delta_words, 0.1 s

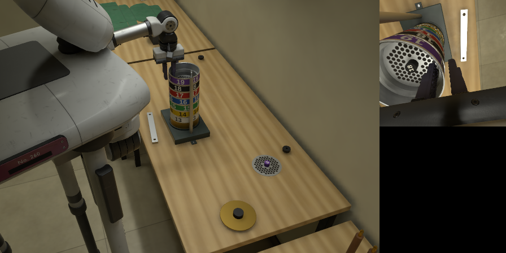R -79 757 1206, 0 100 0, -94 0 -34, 20. Base. Camera 1034, 0 65 76, 100 0 0

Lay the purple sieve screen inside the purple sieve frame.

R up 2 tipaway 0
